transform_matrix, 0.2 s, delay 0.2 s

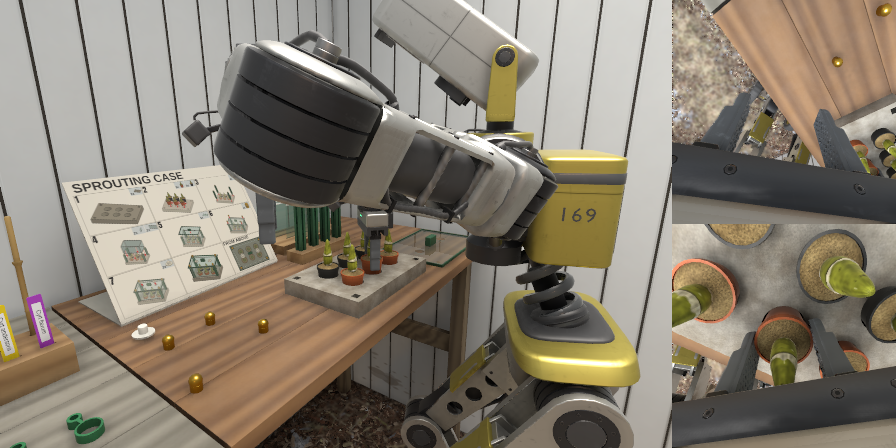R 280 -100 861, 0 0 -100, 43 -90 0, 50. L 350 240 1021, 0 0 -100, 44 -90 0, 64. Base. Camera 93 696 1156, 31 -92 -25, -95 -32 -2
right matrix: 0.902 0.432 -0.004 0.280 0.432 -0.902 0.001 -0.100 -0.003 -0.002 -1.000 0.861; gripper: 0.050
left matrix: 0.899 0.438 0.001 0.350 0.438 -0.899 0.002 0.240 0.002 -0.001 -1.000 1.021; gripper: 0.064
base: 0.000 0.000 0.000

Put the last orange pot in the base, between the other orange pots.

right matrix: 0.902 0.431 -0.002 0.280 0.431 -0.902 0.002 -0.100 -0.001 -0.002 -1.000 0.850; gripper: 0.043
left matrix: 0.899 0.438 0.000 0.350 0.438 -0.899 0.000 0.239 0.000 0.000 -1.000 1.022
